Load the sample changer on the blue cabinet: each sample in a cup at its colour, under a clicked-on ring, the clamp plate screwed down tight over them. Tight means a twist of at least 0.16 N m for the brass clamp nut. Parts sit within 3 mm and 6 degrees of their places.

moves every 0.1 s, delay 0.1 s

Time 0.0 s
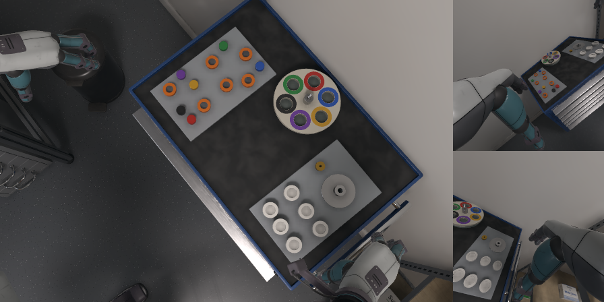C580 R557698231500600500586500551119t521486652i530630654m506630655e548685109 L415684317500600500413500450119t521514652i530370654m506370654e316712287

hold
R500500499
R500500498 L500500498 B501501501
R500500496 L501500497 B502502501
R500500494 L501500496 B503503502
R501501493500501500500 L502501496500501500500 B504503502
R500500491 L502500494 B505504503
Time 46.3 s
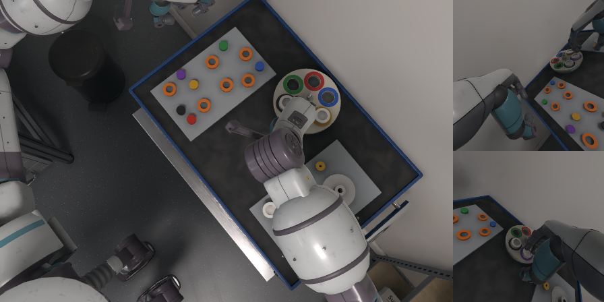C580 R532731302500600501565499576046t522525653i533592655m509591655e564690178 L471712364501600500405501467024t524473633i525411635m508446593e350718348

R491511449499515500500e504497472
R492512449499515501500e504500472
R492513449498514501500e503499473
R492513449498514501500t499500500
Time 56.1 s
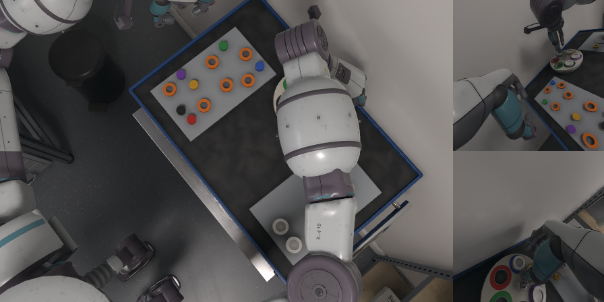C580 R561732326500600499594499467046t521525653i534591655m509591655e539677221 L471712364501600500406501467024t524473633i525411635m508446593e350718348

R484474455500493501500e520477453
R481483450500493501500e521481448
R480490447500492501500e520485448
R479495447499491501500e519491448
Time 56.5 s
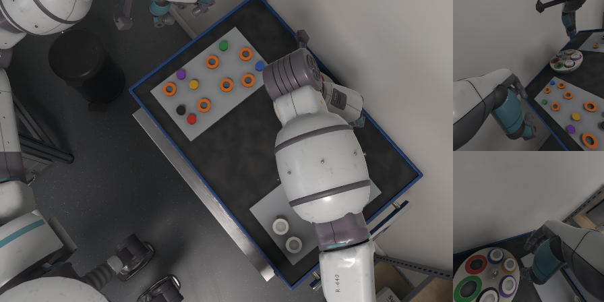C580 R554723308501600501597499476046t521525653i534591655m509591655e546667203 L471712364501600500405501467024t524473633i525411635m508446593e350718348

R479498446499491501500e517494449
R479501446499492501500e515497450
R480502446499492502500e513499451
R480503446498491502500e512501451
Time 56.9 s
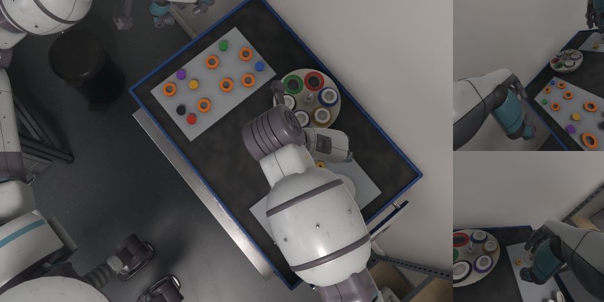C580 R545722286501600501599499489046t521525653i534591655m509591655e554664181 L471712364501600500406501467024t524473633i525411635m508446593e350719348

R479505447498491501500e510502452
R479510447499492501500e509506453
R480516448499492502500e508510454
R481520450499492502500e506511456
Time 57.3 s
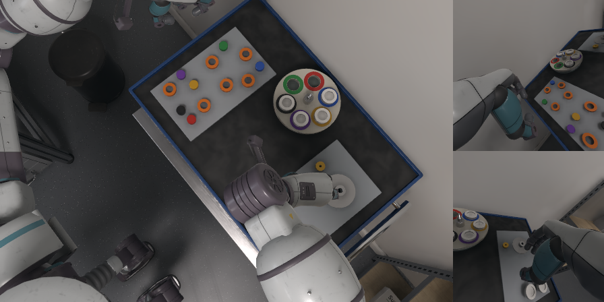C580 R537724264501600501600499501046t521525653i534591655m509591655e558665161 L471712364501600500406501467024t524473633i525411635m508446593e350718348

R483527457499493501500
R486532465499494501500
R491534477499495501500
R495531487499497501500
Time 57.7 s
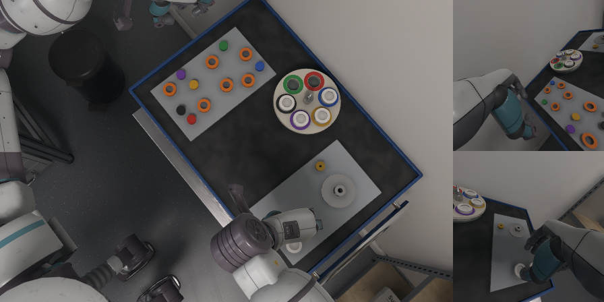C580 R531735247501600501599499511046t521525653i534591655m509591655e561671145 L471712363501600500406501467024t524473633i525411635m508446593e350718348

R498522495499498501500e503509498
R499514499
R499507500
R500505499
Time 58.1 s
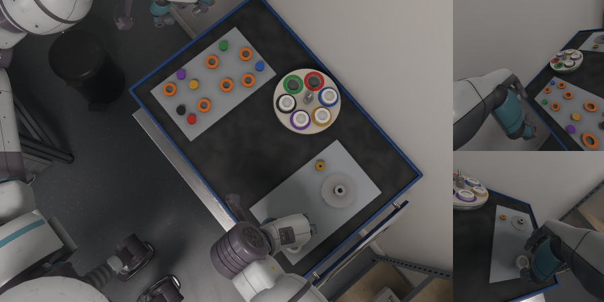C580 R530744245500600500599500514046t521525653i534591655m509591655e563676143 L471712364501600500406501467024t524473633i525411635m508446593e350718348

hold
hold
hold
hold
R500504501
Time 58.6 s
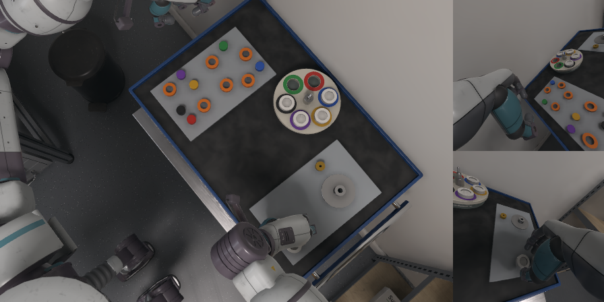C580 R530745245500600500599500514046t521525653i534591655m509591655e563677143 L471712364501600500406501467024t524473633i525411635m508446593e350718348

R501509501
R501513501
R500514500
R500511500
